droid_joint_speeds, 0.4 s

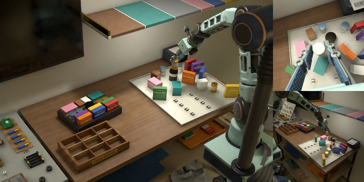R joints 30 21 14 107 14 19 -30, 627 -147 196, 58 -1 -81, -1 -100 1, 33. Torso joints 251. Base. Camera -628 1072 1163, 66 -50 -56, -59 -81 3

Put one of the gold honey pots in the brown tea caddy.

[-0.75, -0.30, -0.34, 0.40, -0.30, -0.19, 0.74, 0.78, 0.000, 0.000, 0.000, 0.000]
